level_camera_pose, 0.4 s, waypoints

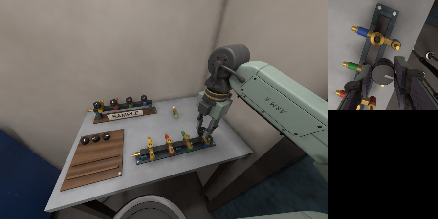R 151 325 275, -1 100 0, 55 0 -84, 31. Base. Camera 467, 0 64 77, 100 0 0
R538581319499600500555500416031 B500500500

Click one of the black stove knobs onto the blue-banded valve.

R546586317499600500555500416023
